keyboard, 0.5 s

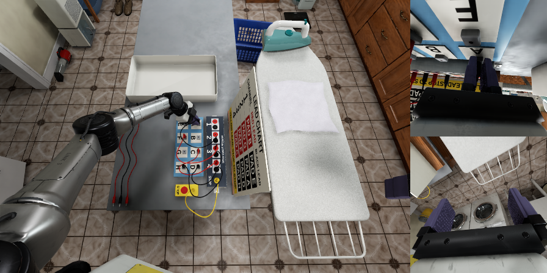R 417 373 19, 0 100 0, 96 0 -30, 94. L -48 809 393, 53 84 -13, 25 0 97, 11. Head 17 69. Camera 850, 0 93 36, 100 0 0

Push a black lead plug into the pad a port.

L> z15
